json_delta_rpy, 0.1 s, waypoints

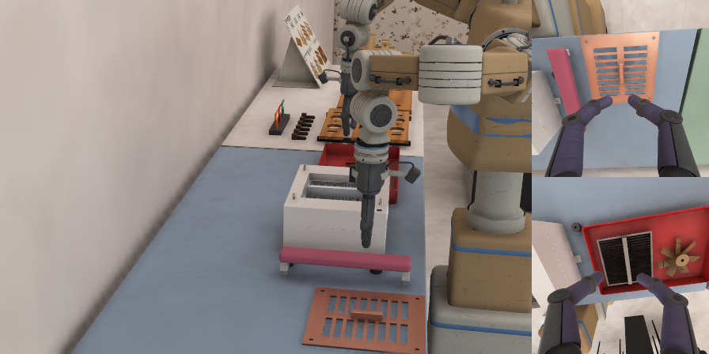R 359 -287 955, 0 0 -100, -17 -99 0, 48, tips 0 -33 146, 0 32 146. L 264 386 954, 0 0 -100, 0 100 0, 22, tips 0 19 146, 0 -19 146. Base. Camera 186 1779 1576, 18 -92 -35, -98 -19 0

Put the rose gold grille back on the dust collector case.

{"right": {"position": {"x": -0.2, "y": -0.1, "z": 0.1}, "rotation": {"roll": -0.4, "pitch": -0.1, "yaw": 0.0}, "grip": 0.39, "thumb": {"thumb_x": 0.0, "thumb_y": -0.9, "thumb_z": 0.1}, "index": {"index_x": 0.0, "index_y": 0.8, "index_z": 0.0}}, "left": {"position": {"x": 0.1, "y": -0.5, "z": 0.2}, "rotation": {"roll": 0.0, "pitch": 0.1, "yaw": 0.5}, "index": {"index_x": 0.0, "index_y": -0.1, "index_z": -0.1}}, "base": {"forward": 0.2, "left": 0.0, "turn_left": 1.3}}
